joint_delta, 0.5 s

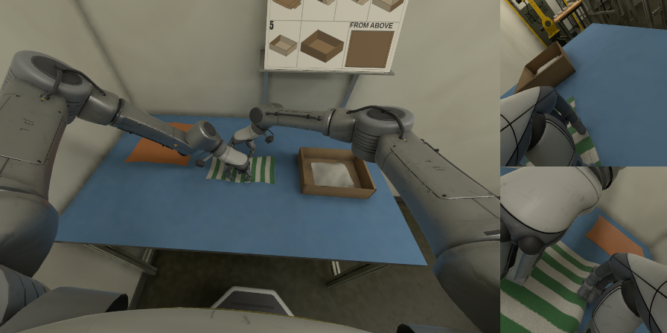R joints 78 21 -84 67 111 -43 -44, 684 89 826, 0 2 -100, -1 100 2, 48, tips 13 19 134, 24 83 135, 7 83 135, -11 83 131. L joints 86 49 -123 95 -14 19 83, 561 88 822, 0 -2 -100, 1 100 -2, 27, tips 14 -20 134, 16 -81 135, 7 -47 80, -11 -43 71. Torso joints 721. Base. Head 5 50. Camera 134 8 1415, 64 5 -77, 9 -100 0

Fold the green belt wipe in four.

R500494489488514508486499t500500500m500500500r500500500 L495498501497500499497501t500501500m500500500r500500500 T498 B500500500
